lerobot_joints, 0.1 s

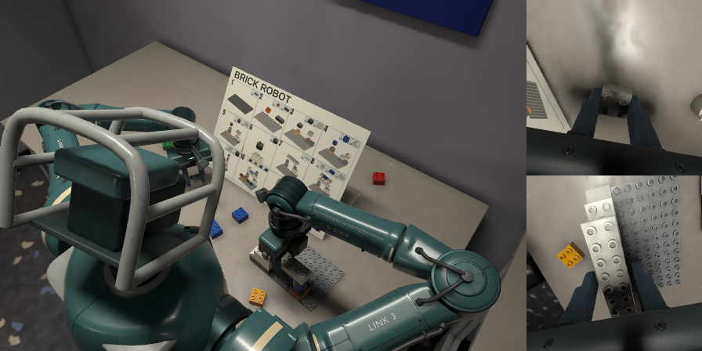R joints 110 34 -93 132 -71 85 10, 284 -85 100, -1 0 -100, 100 -6 -1, 42. L joints 98 73 -101 124 91 -86 -68, 362 297 17, 0 -1 -100, -88 48 0, 31. Torso joints 260. Base. Camera -72 -341 856, 50 44 -74, 64 -76 -2
{"right_j1.pos": 110.5, "right_j2.pos": 33.5, "right_j3.pos": -93.3, "right_j4.pos": 131.6, "right_j5.pos": -71.1, "right_j6.pos": 85.0, "right_j7.pos": 10.2, "right_grip.pos": 38, "left_j1.pos": 97.9, "left_j2.pos": 73.0, "left_j3.pos": -101.0, "left_j4.pos": 124.2, "left_j5.pos": 90.6, "left_j6.pos": -85.5, "left_j7.pos": -67.6, "left_grip.pos": 28, "t1.pos": 260.5, "forward.pos": 0.0, "left.pos": 0.0, "turn_left.pos": 0.0}

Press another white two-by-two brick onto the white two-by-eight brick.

{"right_j1.pos": 110.6, "right_j2.pos": 33.5, "right_j3.pos": -93.3, "right_j4.pos": 131.8, "right_j5.pos": -71.3, "right_j6.pos": 84.9, "right_j7.pos": 10.3, "right_grip.pos": 38, "left_j1.pos": 97.9, "left_j2.pos": 73.0, "left_j3.pos": -101.0, "left_j4.pos": 124.2, "left_j5.pos": 90.5, "left_j6.pos": -85.5, "left_j7.pos": -67.6, "left_grip.pos": 19, "t1.pos": 260.8, "forward.pos": -0.2, "left.pos": -0.1, "turn_left.pos": 0.0}
